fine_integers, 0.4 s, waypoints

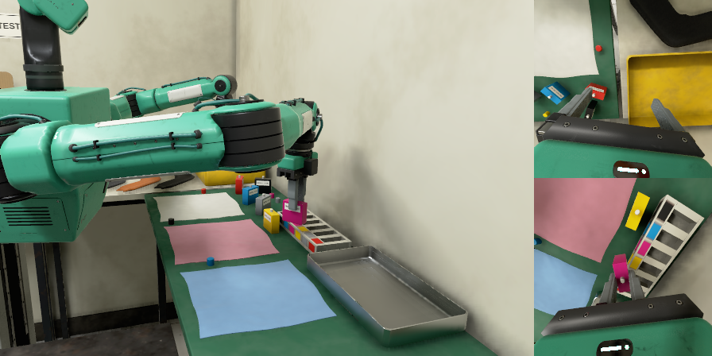R 601 0 106, -1 -1 -100, 66 75 -1, 21. L 441 535 147, 0 0 -100, 0 100 0, 110. Base. Camera 409 -997 428, 12 96 -25, 99 -11 2
60127,36,10594,-11096,-29380,227,2114,44147,53498,14682,-12,-31388,23,11000,0,0,0

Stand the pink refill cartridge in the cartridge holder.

63048,3409,10562,-3651,-31257,403,1663,44136,53470,14705,-12,-31400,8,11000,5,5,1
